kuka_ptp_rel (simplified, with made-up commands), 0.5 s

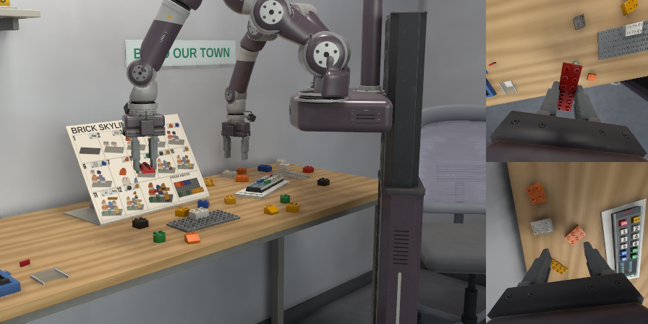R joints 37 49 36 71 1 25 -107, 400 -445 875, 0 0 -100, -93 36 0, 63. L joints 13 53 -6 103 0 29 109, 482 288 982, 0 0 -100, -85 -52 -1, 31. Torso joints 823. Base. Camera -12 1624 1261, 18 -96 -19, -98 -18 -1

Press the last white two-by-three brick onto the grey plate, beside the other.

R: PTP_REL {A1 2.32, A2 15.77, A3 -8.94, A4 -15.90, A5 -0.11, A6 9.25, A7 -2.64}
L: PTP_REL {A1 0.08, A2 -0.10, A3 0.03, A4 0.16, A5 0.06, A6 -0.12, A7 -0.12}
L: GRIP(0.0)
